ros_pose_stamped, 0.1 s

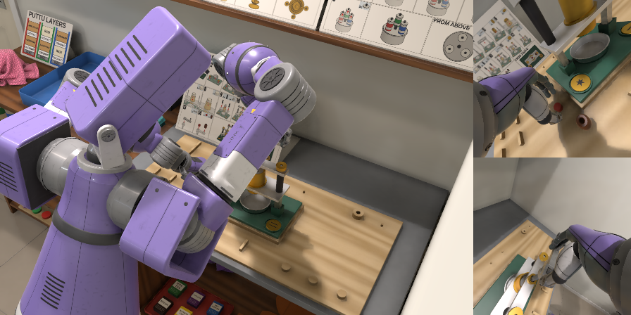R 493 -131 306, -3 -1 -100, 5 -100 1, 71, tips 15 4 124, 24 85 126, 6 95 126, -10 43 55. L 448 57 50, 0 -1 -100, -96 28 0, 44, tips 15 -17 124, 24 -76 125, 6 -77 125, -10 -40 66. Base. Camera -414 -585 1100, 65 39 -65, 52 -85 1
right_pose: {position: {x: 0.4929, y: -0.1307, z: 0.3063}, orientation: {x: 1.000, y: 0.024, z: -0.015, w: 0.005}}
right_gripper: {position: 0.0711}
right_thumb: {thumb_x: 0.0150, thumb_y: 0.0039, thumb_z: 0.1243}
right_index: {index_x: 0.0236, index_y: 0.0846, index_z: 0.1259}
right_middle: {middle_x: 0.0060, middle_y: 0.0953, middle_z: 0.1258}
right_ring: {ring_x: -0.0100, ring_y: 0.0428, ring_z: 0.0555}
left_pose: {position: {x: 0.4478, y: 0.0571, z: 0.0495}, orientation: {x: 0.600, y: -0.800, z: 0.002, w: 0.002}}
left_gripper: {position: 0.0445}
left_thumb: {thumb_x: 0.0153, thumb_y: -0.0168, thumb_z: 0.1243}
left_index: {index_x: 0.0239, index_y: -0.0758, index_z: 0.1251}
left_middle: {middle_x: 0.0065, middle_y: -0.0767, middle_z: 0.1255}
left_ring: {ring_x: -0.0098, ring_y: -0.0401, ring_z: 0.0663}
base: {forward: 0.0000, left: 0.0000, turn_left: 0.000}

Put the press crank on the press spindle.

right_pose: {position: {x: 0.4942, y: -0.1311, z: 0.3032}, orientation: {x: 1.000, y: 0.016, z: -0.015, w: 0.005}}
right_gripper: {position: 0.0569}
right_thumb: {thumb_x: 0.0155, thumb_y: 0.0069, thumb_z: 0.1243}
right_index: {index_x: 0.0231, index_y: 0.0845, index_z: 0.1259}
right_middle: {middle_x: 0.0060, middle_y: 0.0923, middle_z: 0.1263}
right_ring: {ring_x: -0.0100, ring_y: 0.0428, ring_z: 0.0554}
left_pose: {position: {x: 0.4473, y: 0.0580, z: 0.0426}, orientation: {x: 0.600, y: -0.800, z: 0.002, w: 0.002}}
left_gripper: {position: 0.0352}
left_thumb: {thumb_x: 0.0153, thumb_y: -0.0218, thumb_z: 0.1243}
left_index: {index_x: 0.0239, index_y: -0.0708, index_z: 0.1251}
left_middle: {middle_x: 0.0065, middle_y: -0.0716, middle_z: 0.1255}
left_ring: {ring_x: -0.0098, ring_y: -0.0398, ring_z: 0.0662}
